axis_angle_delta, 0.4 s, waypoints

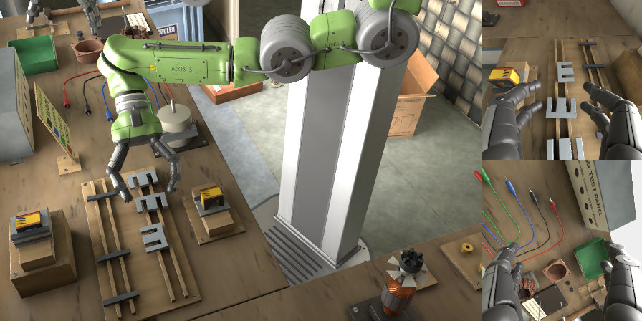R 390 -454 174, 19 -8 -98, 73 -65 20, 126, tips 18 -74 147, 18 74 147, -18 74 147, -18 -74 147. L 490 47 60, 30 67 -68, 91 -41 0, 65, tips 18 40 146, 18 -40 147, -18 -40 147, -18 40 146. Base. Camera 756 615 695, -48 -56 -68, -76 65 0

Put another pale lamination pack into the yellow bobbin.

right position: 0.0 0.0 0.0
left position: 0.0 -0.1 -2.3; rotation: -0.27 -0.67 -0.69 0.1; gripper: 6.5; thumb: 0.0 0.0 0.0; index: 0.0 -0.1 0.0; middle: 0.0 0.0 0.0; ring: 0.0 0.0 0.0
